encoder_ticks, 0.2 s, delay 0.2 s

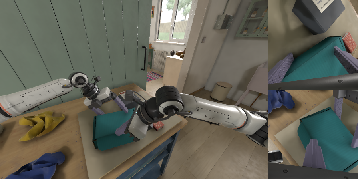R joints 75 32 -70 121 -107 70 17, 416 44 100, 23 58 -78, 93 -37 1, 0. L joints 84 37 -80 86 -81 70 43, 550 73 68, 12 -48 -87, -11 -88 47, 120. Torso joints 259. Base. Camera 160 -5 453, 86 -5 -51, -6 -100 0
2899,2416,1251,3423,831,2840,2245,0,3008,2464,1137,3029,1127,2845,2533,120,259,0,0,2048

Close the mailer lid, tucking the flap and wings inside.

2897,2416,1248,3426,834,2843,2248,0,3006,2464,1137,3030,1125,2843,2533,120,259,0,0,2048
